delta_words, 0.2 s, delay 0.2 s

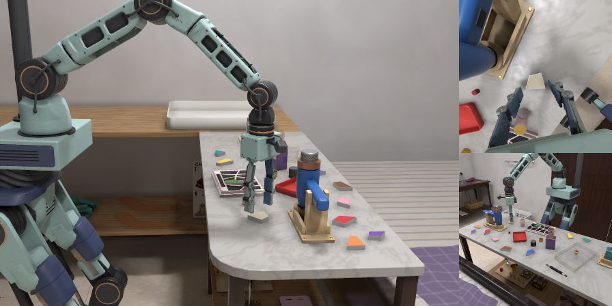R 85 487 1235, 0 100 -1, -67 -1 -75, 67. Base. Camera 537, 0 28 96, 100 -2 0

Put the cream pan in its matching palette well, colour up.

R right 3 down 16 away 2
